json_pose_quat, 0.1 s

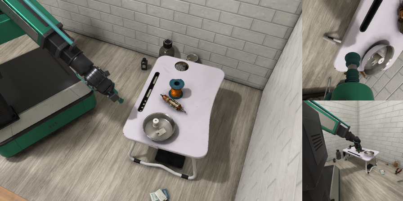R 272 -506 346, 40 -27 -88, 87 -19 45, 40. Camera -116 -1179 1311, 40 48 -78, 77 -64 0
{"arm": {"position": [0.272, -0.506, 0.346], "rotation": [0.236, 0.769, 0.589, 0.077], "gripper": 0.040}}

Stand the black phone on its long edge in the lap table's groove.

{"arm": {"position": [0.272, -0.506, 0.327]}}
